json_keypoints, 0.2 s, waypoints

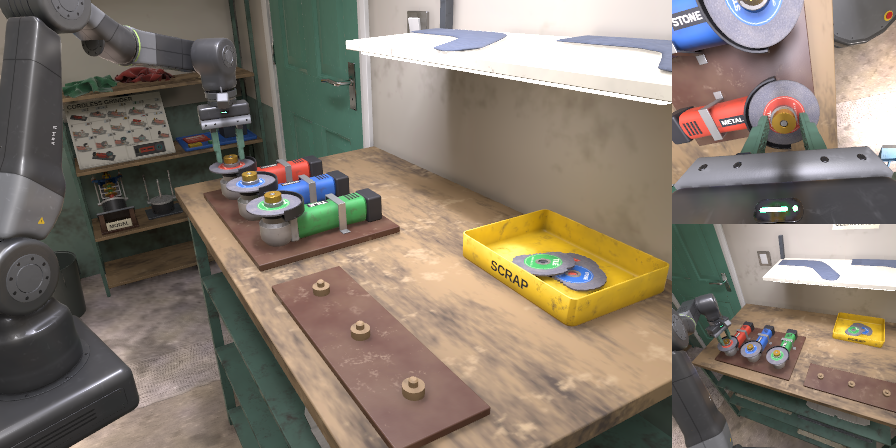R 593 156 120, 0 0 -100, -90 43 0, 41. Base. Camera -54 -884 474, 62 67 -42, 71 -70 -7
{"arm": {"points": [592.9, 155.9, 240.3, 620.0, 142.9, 120.2, 565.0, 169.3, 120.4]}, "base": [0.0, 0.0, 0.000]}

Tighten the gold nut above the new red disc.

{"arm": {"points": [592.9, 156.2, 240.4, 622.9, 158.0, 120.3, 561.9, 154.2, 120.6]}, "base": [0.0, -0.1, 0.000]}
